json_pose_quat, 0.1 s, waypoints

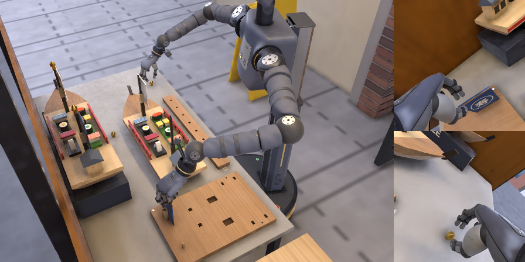R 544 -393 30, 0 0 -100, 94 35 0, 30, tips 15 24 124, 24 69 125, 6 70 125, -10 40 66, -21 39 60. L 522 558 145, 0 0 -100, -94 -35 0, 19, tips 15 -30 124, 23 -64 125, 6 -64 125, -10 -41 66, -21 -39 60. Base. Camera 532 1384 1205, -10 -73 -67, -99 15 -1
{"right": {"position": [0.544, -0.393, 0.030], "rotation": [0.001, -0.571, -0.821, -0.001], "gripper": 0.030, "thumb": [0.015, 0.024, 0.124], "index": [0.024, 0.069, 0.125], "middle": [0.006, 0.070, 0.125], "ring": [-0.010, 0.040, 0.066], "little": [-0.021, 0.039, 0.060]}, "left": {"position": [0.522, 0.558, 0.145], "rotation": [0.001, 0.821, -0.571, -0.001], "gripper": 0.019, "thumb": [0.015, -0.030, 0.124], "index": [0.023, -0.064, 0.125], "middle": [0.006, -0.064, 0.125], "ring": [-0.010, -0.041, 0.066], "little": [-0.021, -0.039, 0.060]}, "base": [0.000, 0.000, 0.000]}

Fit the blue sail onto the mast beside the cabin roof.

{"right": {"position": [0.544, -0.394, 0.029], "rotation": [0.000, -0.575, -0.818, 0.000], "index": [0.024, 0.070, 0.125], "ring": [-0.011, 0.040, 0.066]}, "left": {"position": [0.522, 0.558, 0.141], "rotation": [0.001, 0.821, -0.570, 0.004]}}
